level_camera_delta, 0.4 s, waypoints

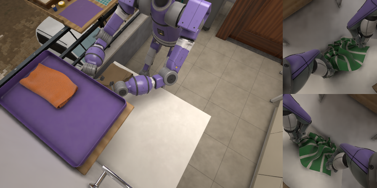R -356 899 351, -6 99 -16, -43 -17 -89, 0, tips 14 44 125, 22 50 126, 4 47 125, -13 47 122. L -228 900 265, -13 99 -11, 67 17 72, 0, tips 14 -45 125, 22 -49 125, 3 -49 126, -13 -47 122. Base. Camera 1739, -1 92 40, 100 1 0

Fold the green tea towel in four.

R506493501497500502500t500501499i499499499m500503500r500504500 L519492491497502503500t503479491i498512495m502508496r500499500
